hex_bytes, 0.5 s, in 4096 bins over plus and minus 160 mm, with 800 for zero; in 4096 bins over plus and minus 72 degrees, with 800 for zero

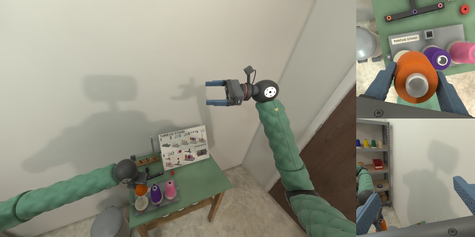R 127 173 473, -99 7 15, 12 -32 94, 110. L -208 635 353, 2 96 29, 100 0 -6, 58. Camera 886, 0 54 84, 100 0 0

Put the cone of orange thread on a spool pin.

7FC80580780080080000073573098C8087F37D7896
